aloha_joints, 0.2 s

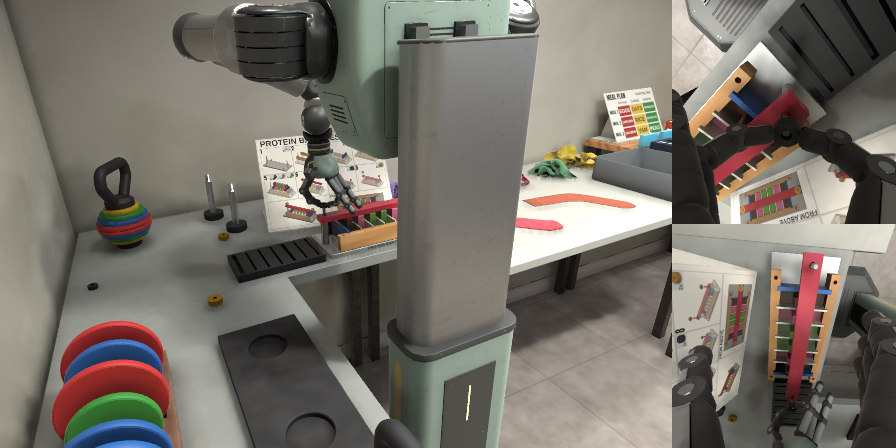R joints 122 43 -123 128 -68 11 -18, 423 -210 260, 0 0 -100, -99 -15 0, 126, tips 0 -76 145, 23 74 147, 0 74 147, -23 74 147. L joints 95 15 -116 115 -64 -4 50, 382 35 125, -4 -2 -100, 74 67 -5, 17, tips 0 20 128, 23 -91 139, 0 -15 132, -23 -91 139. Torso joints 904. Base. Camera -649 457 548, 84 -37 -39, -42 -91 -4
[1.662, 0.258, -2.030, 2.014, -1.110, -0.066, 0.876, 0.14, 0.000, 0.020, 0.128, 0.023, -0.091, 0.139, 0.000, -0.015, 0.132, -0.023, -0.091, 0.139, 2.130, 0.755, -2.154, 2.241, -1.185, 0.198, -0.314, 1.00, 0.000, -0.076, 0.145, 0.023, 0.074, 0.147, 0.000, 0.074, 0.147, -0.023, 0.074, 0.147, 0.904, 0.000, 0.000, 0.000]

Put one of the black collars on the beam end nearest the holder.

[1.660, 0.258, -2.031, 2.013, -1.109, -0.069, 0.874, 0.02, 0.000, 0.018, 0.127, 0.023, -0.091, 0.139, 0.000, -0.009, 0.129, -0.023, -0.092, 0.138, 2.130, 0.755, -2.154, 2.242, -1.185, 0.198, -0.313, 1.00, 0.000, -0.075, 0.145, 0.023, 0.074, 0.147, 0.000, 0.073, 0.147, -0.023, 0.073, 0.147, 0.904, 0.000, 0.000, 0.000]
